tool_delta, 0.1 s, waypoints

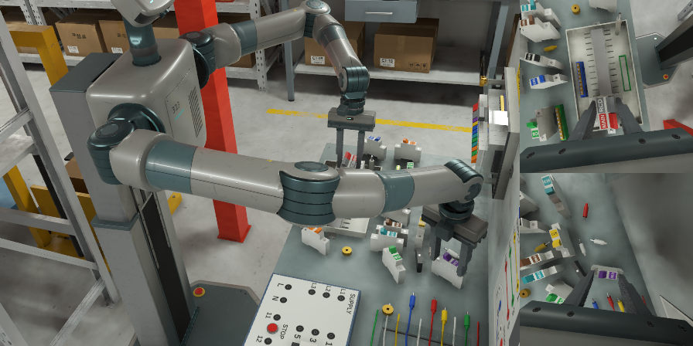R 354 910 799, 7 99 7, 66 1 -75, 58. L 181 906 1201, -7 98 -19, -94 0 33, 44. Base. Camera 977, -6 61 79, 100 9 0

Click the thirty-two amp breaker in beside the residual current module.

R500501505500500500477 L498501517499501500486 B500500500
